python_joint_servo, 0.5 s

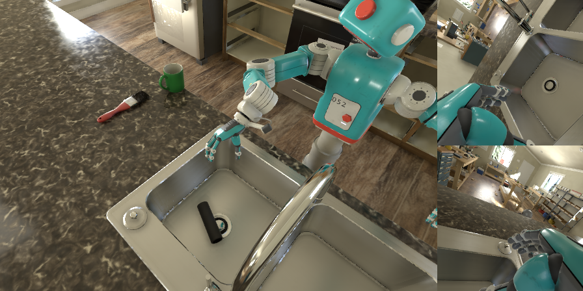R joints 94 25 -68 68 42 -72 80, 532 -109 382, 40 28 -87, 82 -53 21, 57, tips 10 -2 82, 14 64 83, 3 64 83, -8 65 80, -19 65 70. L joints 54 80 -15 111 80 -92 23, 323 300 374, 0 0 -100, -100 0 0, 63, tips 10 8 81, 14 -69 82, 3 -70 83, -8 -70 80, -19 -69 68. Torso joints 397. Camera 811 129 869, -47 -43 -77, -68 73 1
right.servo_j([1.646, 0.442, -1.186, 1.194, 0.728, -1.259, 1.393])
right.gripper.move(0.057)
right.move_thumb(0.010, -0.002, 0.082)
right.move_index(0.014, 0.064, 0.083)
right.move_middle(0.003, 0.064, 0.083)
right.move_ring(-0.008, 0.065, 0.080)
right.move_little(-0.019, 0.065, 0.070)
left.servo_j([0.945, 1.400, -0.264, 1.938, 1.404, -1.604, 0.406])
left.gripper.move(0.063)
left.move_thumb(0.010, 0.008, 0.081)
left.move_index(0.014, -0.069, 0.082)
left.move_middle(0.003, -0.070, 0.083)
left.move_ring(-0.008, -0.070, 0.080)
left.move_little(-0.019, -0.069, 0.068)
torso.move(0.397)

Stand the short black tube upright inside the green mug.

right.servo_j([1.692, 0.410, -1.205, 0.814, 0.869, -1.212, 0.881])
right.move_thumb(0.010, -0.003, 0.082)
left.servo_j([0.944, 1.401, -0.263, 1.937, 1.405, -1.603, 0.406])
